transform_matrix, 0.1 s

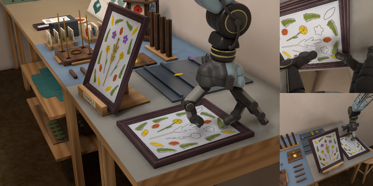R 733 -227 28, -9 1 -100, 98 -16 -9, 54, tips 0 -40 163, 30 125 156, 0 37 166, -30 125 156. Camera 252 -1013 560, 30 85 -44, 93 -36 -4
matrix: 0.158 0.984 -0.089 0.733 0.987 -0.158 0.007 -0.227 -0.007 -0.089 -0.996 0.028; gripper: 0.054; thumb: 0.000 -0.040 0.163; index: 0.030 0.125 0.156; middle: 0.000 0.037 0.166; ring: -0.030 0.125 0.156

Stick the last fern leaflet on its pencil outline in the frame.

matrix: 0.158 0.984 -0.083 0.730 0.987 -0.157 0.009 -0.227 -0.004 -0.083 -0.997 0.033; gripper: 0.064; thumb: 0.000 -0.044 0.169; index: 0.030 0.126 0.156; middle: 0.000 0.044 0.174; ring: -0.030 0.124 0.156
